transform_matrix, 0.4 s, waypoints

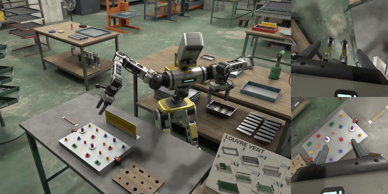R 149 -639 237, 1 -57 -82, -100 -2 0, 70. L 402 34 312, 0 0 -100, 0 -100 0, 110. Base. Camera 1430 -791 1051, -82 29 -50, 34 94 0
right matrix: 0.015 -1.000 0.010 0.149 -0.820 -0.018 -0.572 -0.639 0.572 0.000 -0.820 0.237; gripper: 0.070
left matrix: 1.000 0.000 0.001 0.402 0.000 -1.000 0.000 0.034 0.001 0.000 -1.000 0.312; gripper: 0.110
base: 0.000 0.000 0.000

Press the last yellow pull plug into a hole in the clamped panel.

done
